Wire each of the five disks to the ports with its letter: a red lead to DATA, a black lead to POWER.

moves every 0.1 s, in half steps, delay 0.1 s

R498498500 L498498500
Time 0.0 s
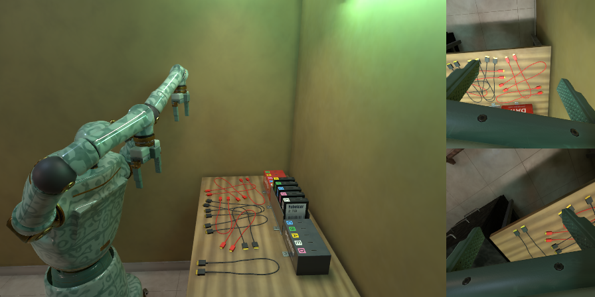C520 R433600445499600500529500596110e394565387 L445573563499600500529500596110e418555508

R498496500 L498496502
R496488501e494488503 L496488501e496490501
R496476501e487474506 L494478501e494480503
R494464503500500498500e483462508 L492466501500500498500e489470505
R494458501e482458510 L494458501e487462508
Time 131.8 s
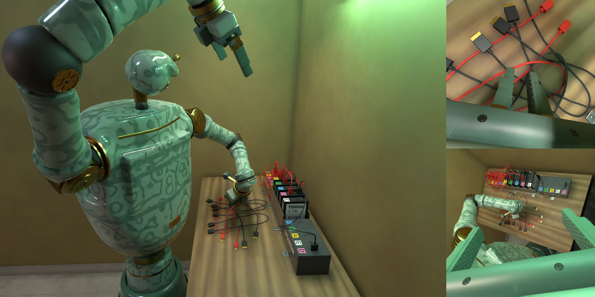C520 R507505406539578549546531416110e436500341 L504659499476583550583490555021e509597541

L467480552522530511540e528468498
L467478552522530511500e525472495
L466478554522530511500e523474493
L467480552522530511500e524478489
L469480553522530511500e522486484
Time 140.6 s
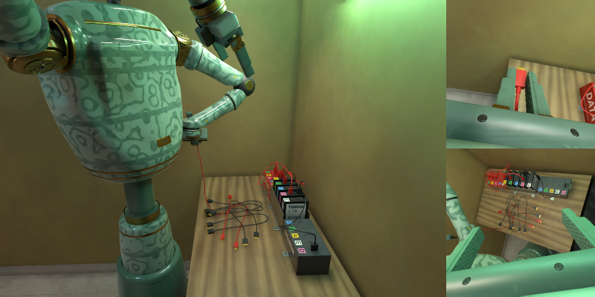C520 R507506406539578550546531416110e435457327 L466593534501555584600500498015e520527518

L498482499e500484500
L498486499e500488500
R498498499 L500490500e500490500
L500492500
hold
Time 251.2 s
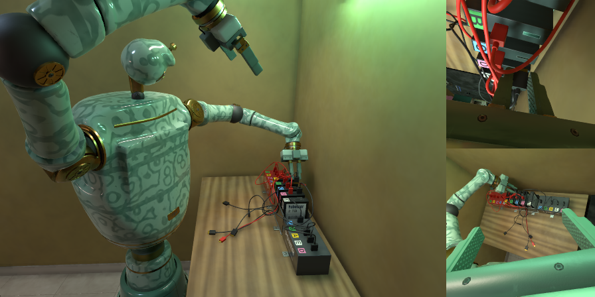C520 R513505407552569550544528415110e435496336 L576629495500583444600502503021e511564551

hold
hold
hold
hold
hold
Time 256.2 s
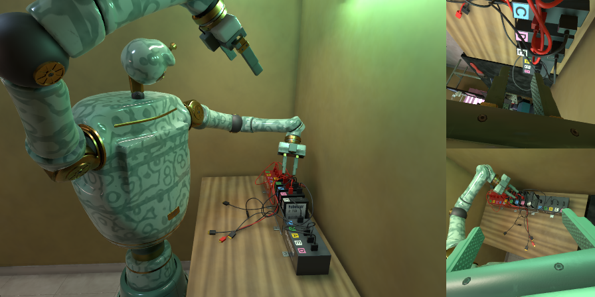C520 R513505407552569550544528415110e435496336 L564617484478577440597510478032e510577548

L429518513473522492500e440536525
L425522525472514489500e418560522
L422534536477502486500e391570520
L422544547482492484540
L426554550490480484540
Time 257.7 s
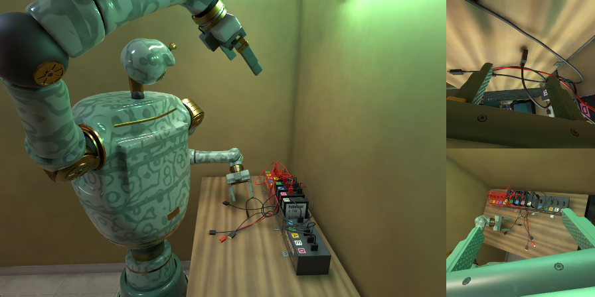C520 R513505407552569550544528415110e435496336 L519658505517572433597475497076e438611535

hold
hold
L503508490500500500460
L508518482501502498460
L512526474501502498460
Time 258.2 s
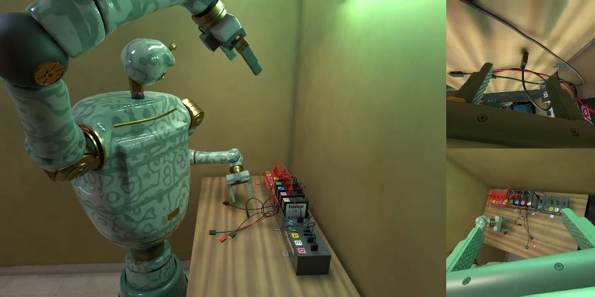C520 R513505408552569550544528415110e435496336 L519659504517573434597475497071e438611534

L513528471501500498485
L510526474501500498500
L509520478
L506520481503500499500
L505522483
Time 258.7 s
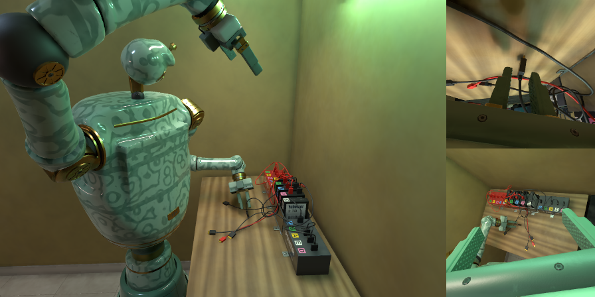C520 R513505407552569550544528415110e435496336 L522665498517573434596473496025e441616529

L505520485
L504516487
L503510490e505508485
L500508494
L501504496
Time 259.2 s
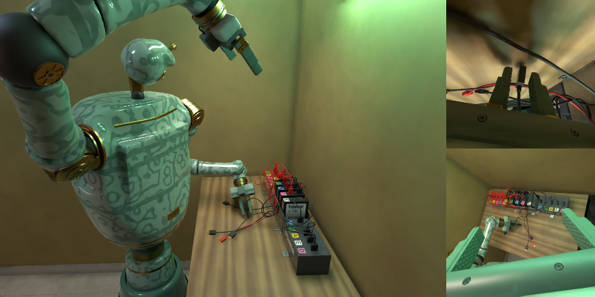C520 R513505408552569550544528415110e435496336 L523670494518573434596473496025e443619525

L501500498
hold
L500498500500500500475
hold
L500500500
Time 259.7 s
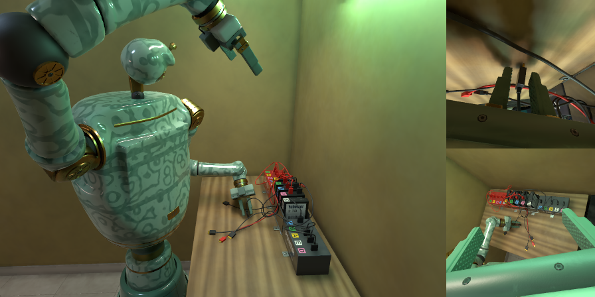C520 R513505407552569550544528415110e435496336 L523671493518573434596473496023e443619524

hold
hold
hold
L499476497497496503500
L500448492496490507500
L505422472492482512500e494488519
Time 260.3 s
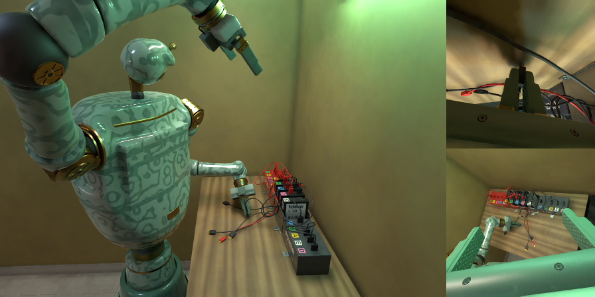C520 R513505407552569550544528415110e435496336 L523669493518573434596474497008e442619524

L509410452486476517500e498492514
L511408438483472520500e505496510
L515414433485470520500
L525428433488466517500
L537444436491464514500
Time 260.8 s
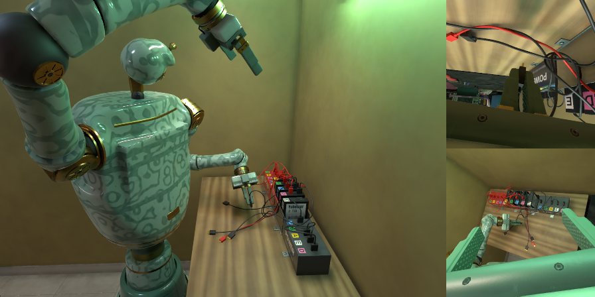C520 R513505407552569550544528415110e435496336 L525650483522570432598487518008e443617528

L551464438494462511500e538530459
L560478443497462510500e545538443
L564484445500462508500e548538433
L564484445500462506500e551532430
L564484445500460506500e552528422
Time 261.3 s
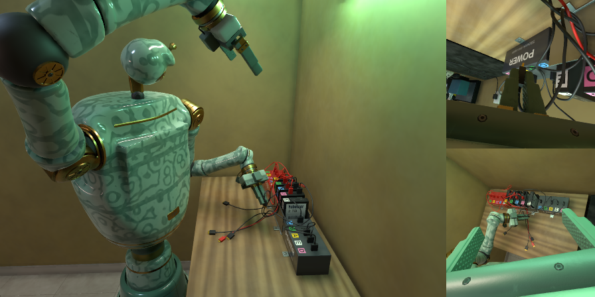C520 R513505407552569550544528415110e435496336 L539639465537569438586500552008e454624518

L561484446500460508500e552524414
L560484448501462509500e554518408
L560484450501462509500
L556486455502460507500
L551490464504460508500
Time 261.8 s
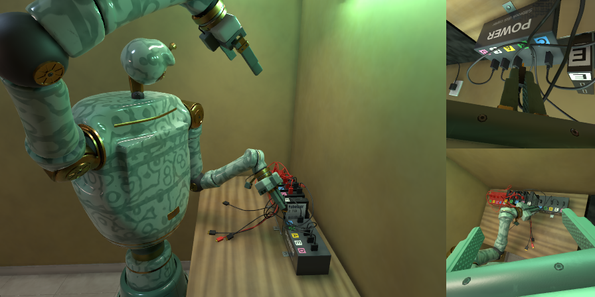C520 R513505407552569550544528415110e435496336 L554635452550573452565505576008e468629496

L547496477504462508500
L542500486506462508500
L540502492508462509500
L538500493508462509500
L538500491506464508500
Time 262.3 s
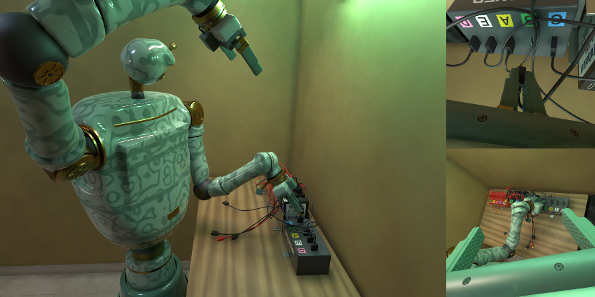C520 R513505407552569550544528415110e435496336 L568635445557579477531505595008e477627476

L537502491506464508500
L532500493506466508500
L526500496506472506500
L516498497503484503500
hold
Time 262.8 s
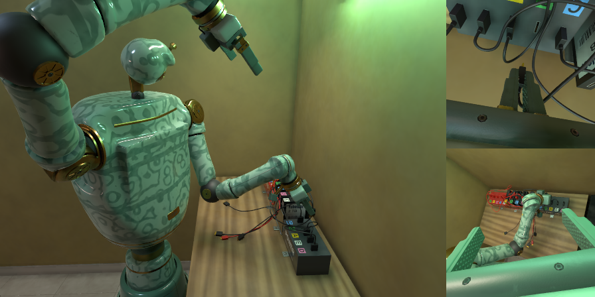C520 R513505407552569550544528415110e435496336 L577635442555584499500501600008e486621463

hold
hold
L491502501
L481504500
L473508500e481512515
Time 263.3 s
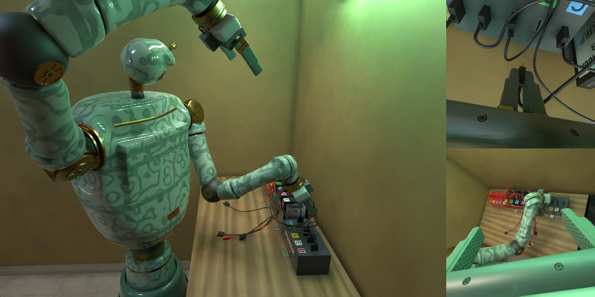C520 R513505407552569550544528415110e435496336 L577635442554584500498501600008e486621462

L468510501e483514526
L472512502e483512522
L479510500e484508512
L487506500
hold
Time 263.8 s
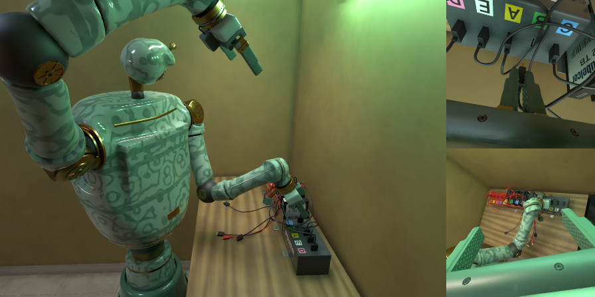C520 R513505408552569550544528415110e435496336 L571638442554584500498501600008e481624466

hold
L500500500
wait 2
L498512499
L499526497502500501500
L499536497
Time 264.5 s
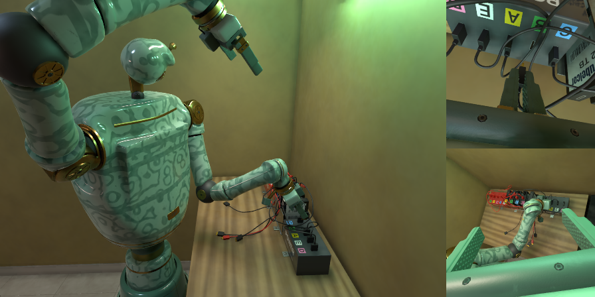C520 R513505407552569550544528415110e435496336 L570639442554584500498501600008e480624467

L498538499
L498536499
L499532502
L502520507
L503510511
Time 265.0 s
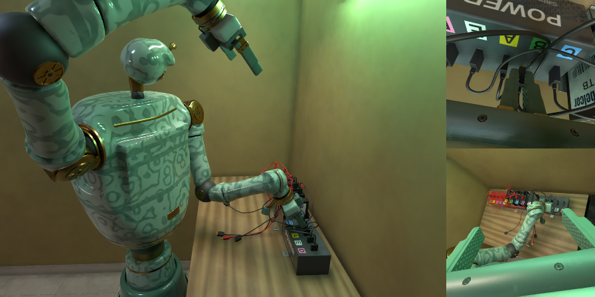C520 R513505407552569550544528415110e435496336 L570648442554584501498500600008e479626471

L503502516
L504500520
L504498520
L503500516
L502502507
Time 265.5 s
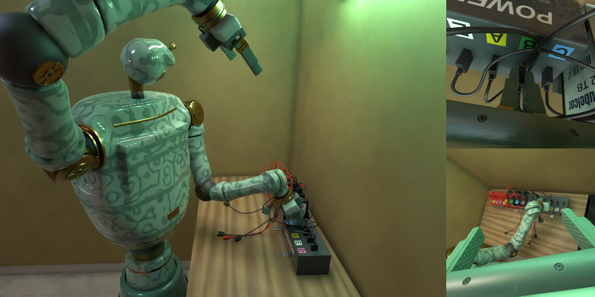C520 R513505407552569550544528415110e435496336 L571649446554584501498500600008e479626474

L499502496
L499502491
L499500491
hold
L499500497499500502500
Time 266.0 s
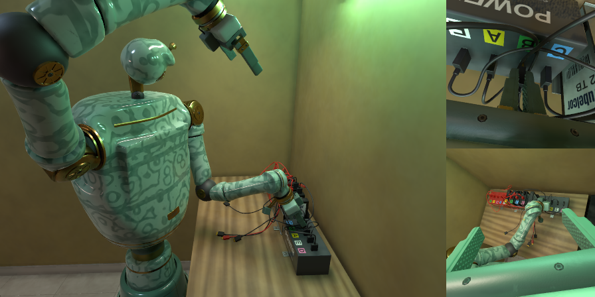C520 R513505407552569550544528415110e435496336 L571650446554584501498500600008e479626473

hold
hold
hold
L501498504
L501494509498498499500
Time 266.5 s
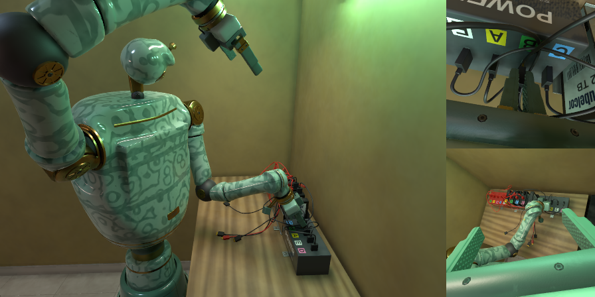C520 R513505407552569550544528415110e435496336 L571649445554584501498500600008e479626473

L500500508
L499508504
L495508494
L492504485
L491500481
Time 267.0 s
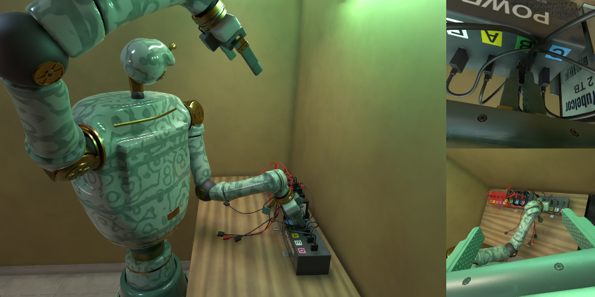C520 R513505407552569550544528415110e435496336 L571650446554584501497501600008e479626473

L490500480
L493500483e499500497
L495500488
L504500508
L514500523
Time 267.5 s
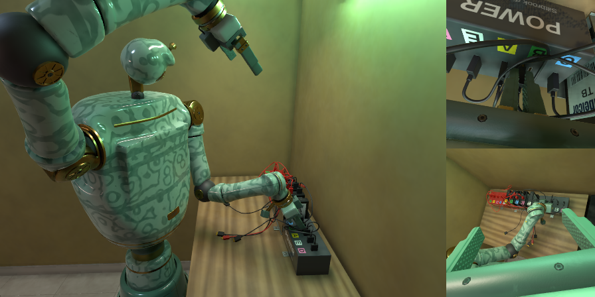C520 R513505407552569550544528415110e435496336 L569650442554584501497500600008e478626472

L512500523
L505500510
hold
hold
hold
L501500498500502500500
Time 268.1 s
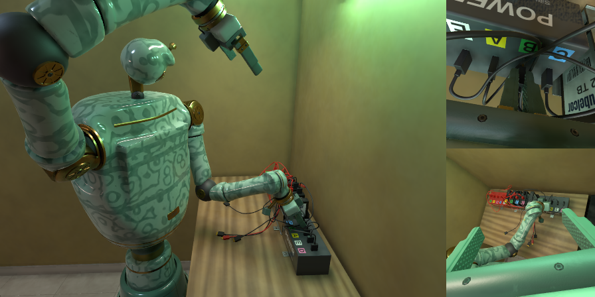C520 R513505407552569550544528415110e435496336 L571650445554584501497501600008e479626473

L501506498
L500512500
L500516500
L500522500
L500530500
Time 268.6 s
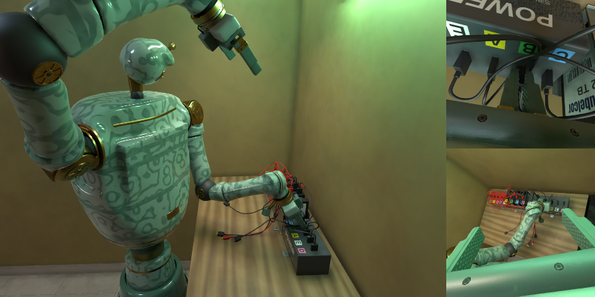C520 R512505408552569550544528415110e435496336 L571651445555583501498500600008e479626474

L500532500
L500530500
hold
hold
L500526500
L500514500
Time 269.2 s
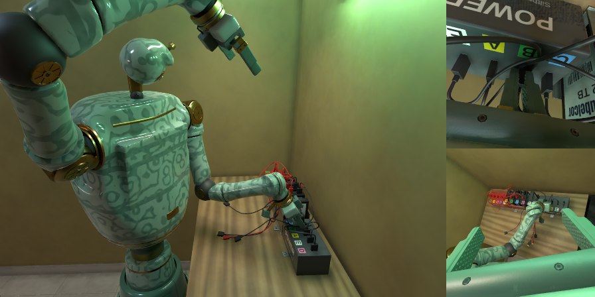C520 R512505407552569550544528415110e435496336 L571652445556583501498501600008e479627475

L500502500
L500500500
L501498498
hold
hold
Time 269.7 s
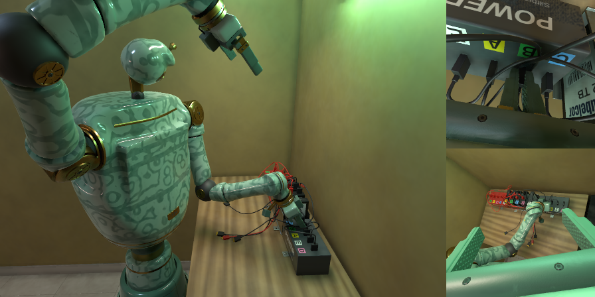C520 R513505407552569550544528415110e435496336 L571652445554584501498500600008e479626474

L500498500500500500511
hold
L500500500e505502512
Le520502538
Le535502563
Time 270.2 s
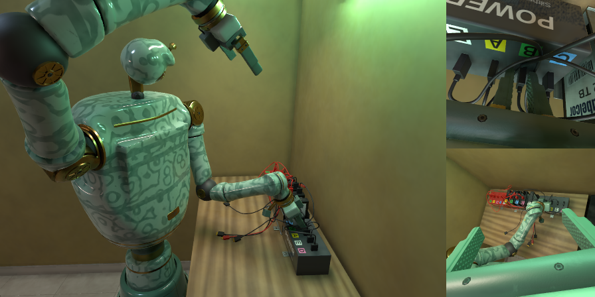C520 R513505407552569550544528415110e435496336 L571652445554584501498500600019e480626474

Le544496575
Le548490574
Le552482573
L499500502e556476570
L499500502500500500500e557470566
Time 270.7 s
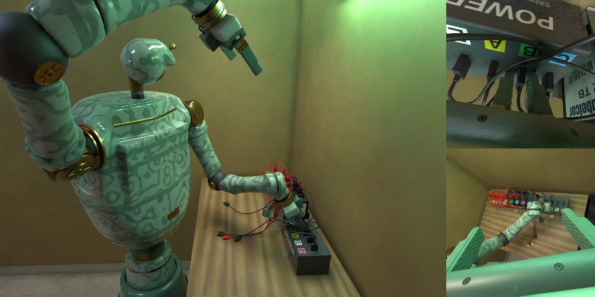C520 R513505407552569550544528415110e435496336 L571652445554584501498500600019e491625492

Le559464560
Le560458555
Le562452549
L501500503e560446544
Le558442537
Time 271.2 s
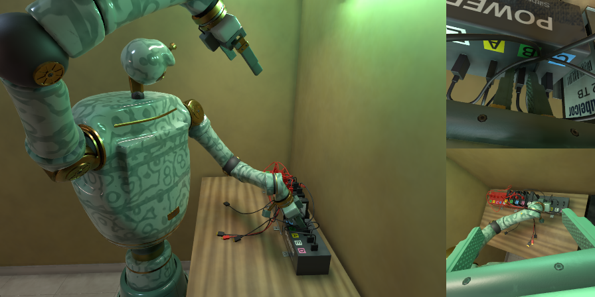C520 R513505407552569550544528415110e435496336 L571652445554584501498500600019e506615507

Le556440528
L496494501e548446521
L485474502e528466517
L468452501497502503500e510480520
L448430500489510507500
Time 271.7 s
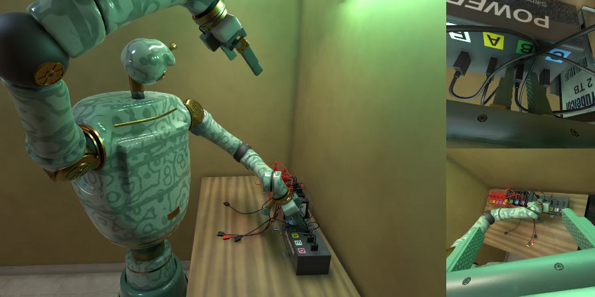C520 R513505407552569550544528415110e435496336 L570650445554584501498500600019e519602514

L437426501483520514500
L442450505482526517500
L453478510481528519500
L458492514483530522500
L458492520489532522500
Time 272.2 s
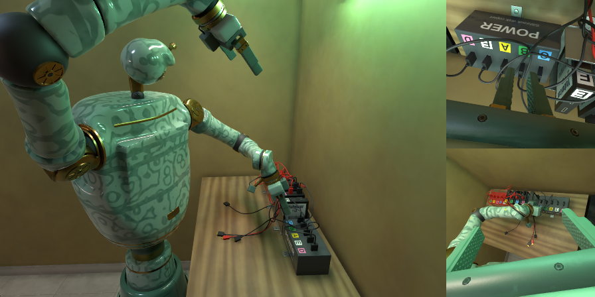C520 R513505407552569550544528415110e435496336 L555636447541589479516516597019e518594527

L456494532497532522500
L455498543506530521500
L459504552517528520500
L464508556524526518500
L470512556528522517500
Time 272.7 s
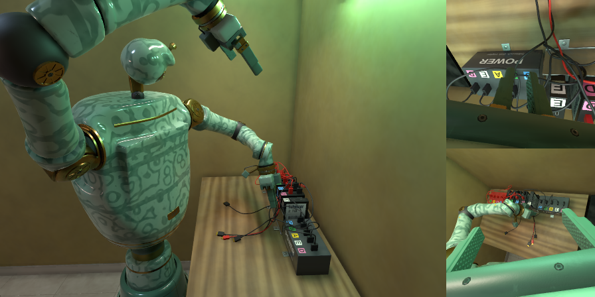C520 R513505407552569550544528415110e435496336 L544636457517596476537517591019e515583539

L472516554533518517500
L474516555534516517500
L474516555534516517500
L471516554534514519500
L467514552531512522500
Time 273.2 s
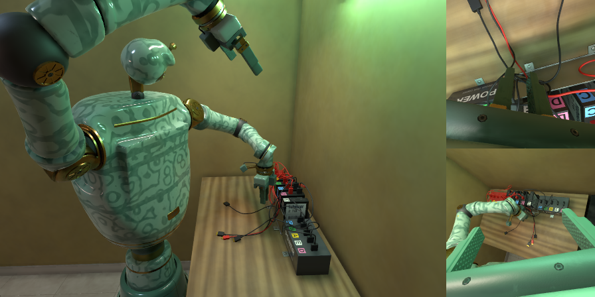C520 R513505407552569550544528415110e435496336 L537640471500600502550498586019e517580540

L465514552530512524500
L462512553530512524500
L461510551530510526500
L460510553529510528540
L461508551527510527540
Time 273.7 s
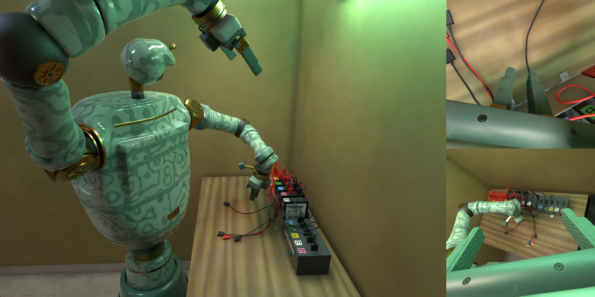C520 R513505407552569550544528415110e435496336 L527643485480594529560489579019e519579538

L459508550526510529540
L459508550524510531517
L459510550524512531500
L459518552522512530500
L456532553522514530500
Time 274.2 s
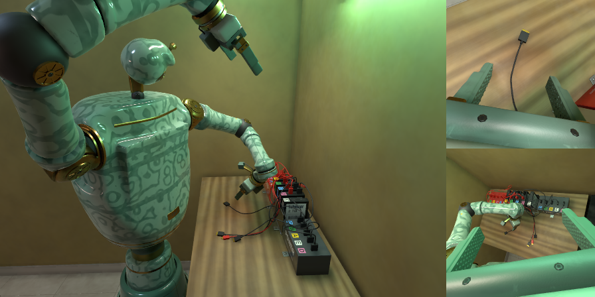C520 R513505407552569550544528415110e435496336 L516646498461576551571490570076e520579536

L455552555520514531500
L458564554518514531500
L465558544514512523500
L476542530508508515500e493524487
L489520515504504508500
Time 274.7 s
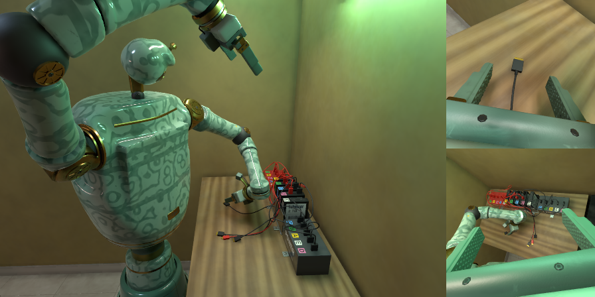C520 R513505407552569550544528415110e435496336 L506660511451556567580499560076e518588533

hold
L500500500
hold
L497502501498500499460
L493508508498500499460
L486516519500500500460
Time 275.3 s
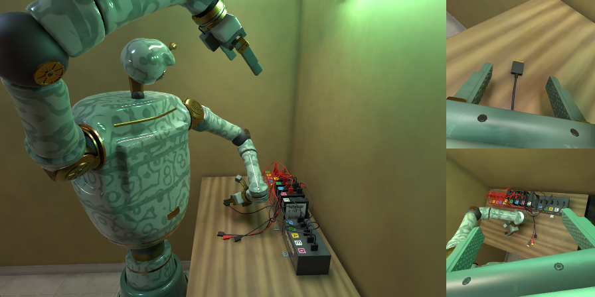C520 R513505407552569550544528415110e435496336 L505661513450554568581500559076e518589532

L481522526
L478524529
L476524528
L479526527498498499500
L486528517
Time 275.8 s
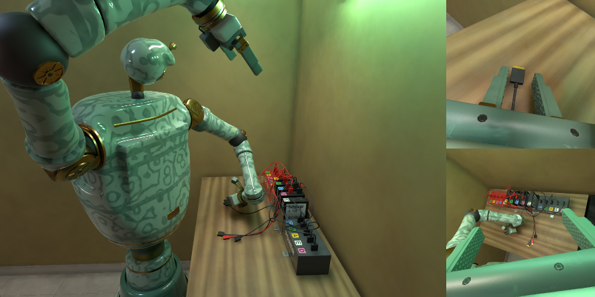C520 R513505407552569550544528415110e435496336 L500667519450554568581500559034e514591535

L494526506
L497520501
L500512500
hold
L500500500501500498466
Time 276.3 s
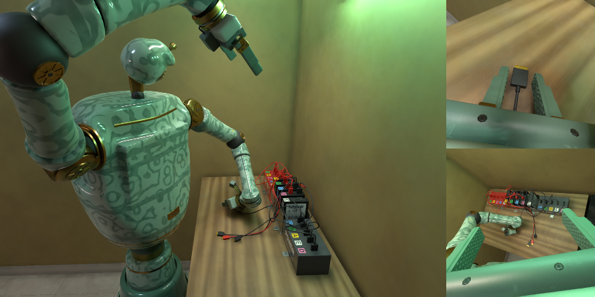C520 R513505407552569550544528415110e435496336 L499673521450555567580500560034e511593535

hold
L502500501
hold
hold
hold
L505476497496502499500
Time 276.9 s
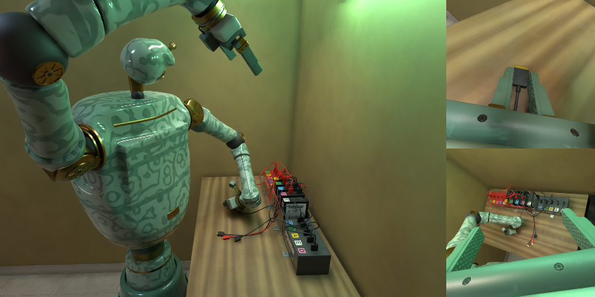C520 R513505407552569550544528415110e435496336 L498673521450555567580500560021e511593535

L513450493490504497500
L530428484485504495500
L550418476481504494500
L566416470479506493500
L573422468477506495500
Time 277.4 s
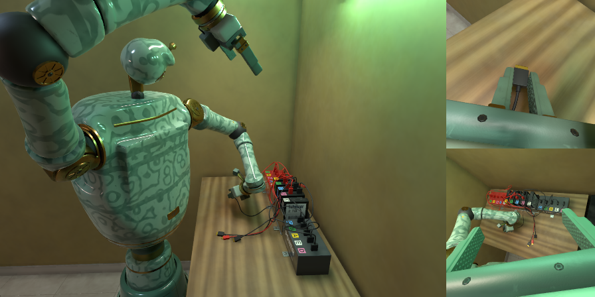C520 R513505407552569550544528415110e435496336 L507658517455565561582503557021e514583541

L578424466477508495500
L580426466475508494500
L578434472471510493500
L574442479466512494500
L567452486466514496500
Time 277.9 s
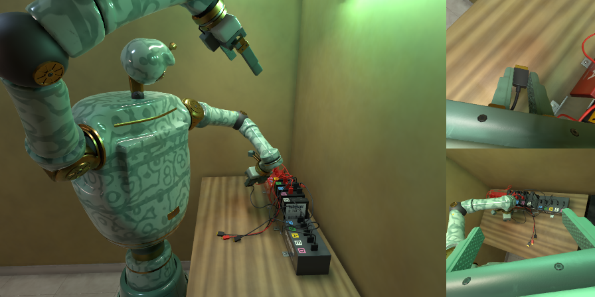C520 R513505407552569550544528415110e435496336 L525641510463579549586510549021e517571544

L564460489464514495500
L561464492464516495500
L561462492464516495500
L560462489464516495500
L560462489464514495500
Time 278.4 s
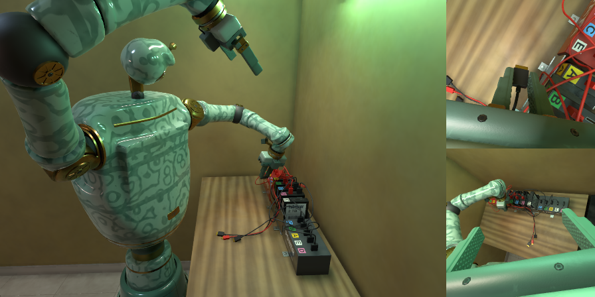C520 R513505407552569550544528415110e435496336 L542630507471592525592520532021e514564548

L560462489464514495500
L560460489464516495500
L560462489464516493500
L557464491463514492500
L552474495463510491500
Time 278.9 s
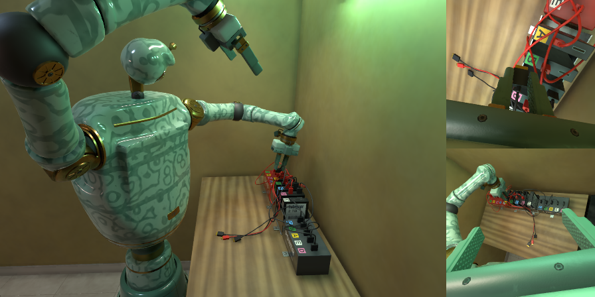C520 R513505407552569550544528415110e435496336 L560619504477597494597523510021e514561549

L546484500464506487500
L541494502466502483500
L537500503464500480500
L534504504464498480500
L534502506466498481500
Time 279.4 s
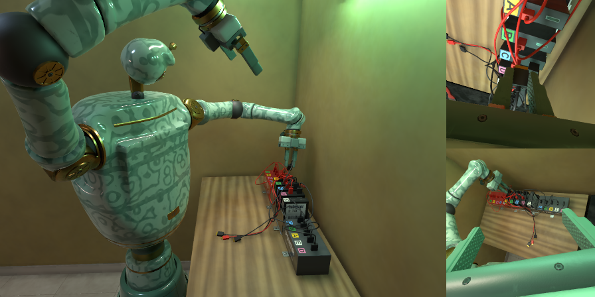C520 R513505407552569550544528415110e435496336 L571617504490593464599511501021e511559551

L532500506469498484500
L526504504475498486500
L513518504486498491500
L503534503
L498542499498500499500
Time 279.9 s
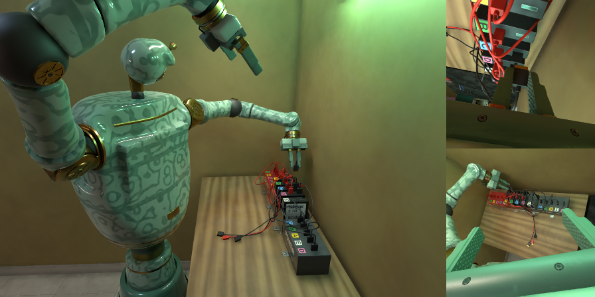C520 R513505407552569550544528415110e435496336 L578619505501584445600500501021e509557553

L496542499
L496534501
L496526501
L497514501
hold
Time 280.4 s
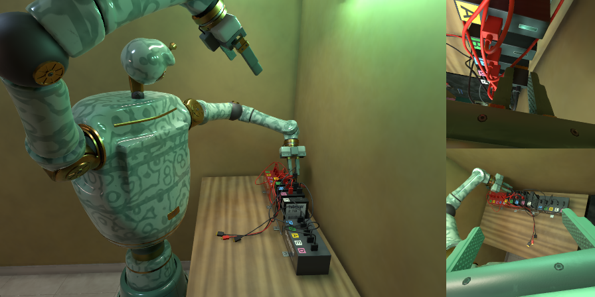C520 R513505408552569550544528415110e435496336 L577629505501583445600500501021e510561553

hold
hold
L499504496
L500510492
L499512496
L497512501502500501500
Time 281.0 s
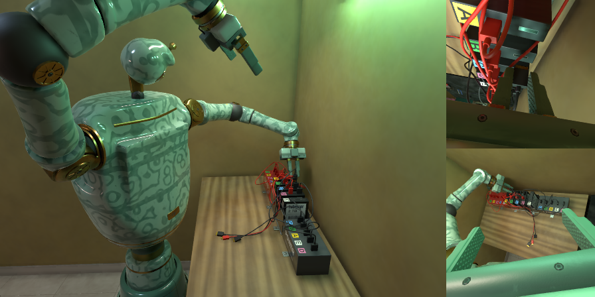C520 R513505407552569550544528415110e435496336 L577630504501583445600500501021e510562552

L496508507
L493504508
L495500509
L496500505
L497500503
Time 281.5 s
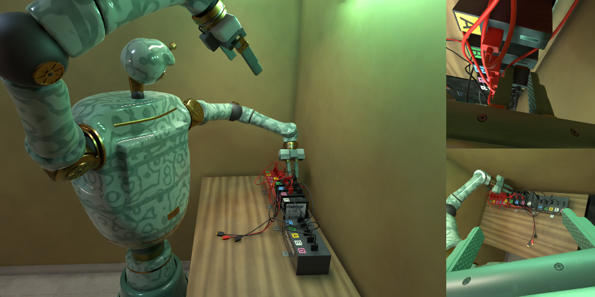C520 R513505407552569550544528415110e435496336 L576632506501584445600500501021e510562552

hold
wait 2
L500502500498500499500
L500504500
L498510499
L498516499
